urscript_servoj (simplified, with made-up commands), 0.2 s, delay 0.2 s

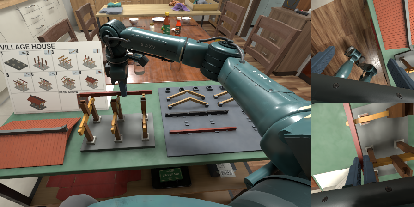R joints 85 24 -79 74 -96 98 -19, 549 -121 149, 0 0 -100, -93 37 0, 7. L joints 129 63 -111 107 -70 99 -103, 410 312 278, 1 1 -100, 58 -82 0, 110. Torso joints 314. Base. Head -26 43. Camera 104 -36 497, 66 -32 -68, -44 -90 0
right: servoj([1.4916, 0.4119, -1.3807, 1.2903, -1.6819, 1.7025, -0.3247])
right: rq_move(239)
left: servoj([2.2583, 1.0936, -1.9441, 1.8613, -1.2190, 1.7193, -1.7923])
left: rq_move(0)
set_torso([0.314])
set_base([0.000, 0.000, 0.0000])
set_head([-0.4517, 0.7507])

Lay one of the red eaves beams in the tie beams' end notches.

right: servoj([1.4714, 0.4138, -1.3897, 1.2930, -1.6954, 1.6798, -0.3249])
right: rq_move(254)
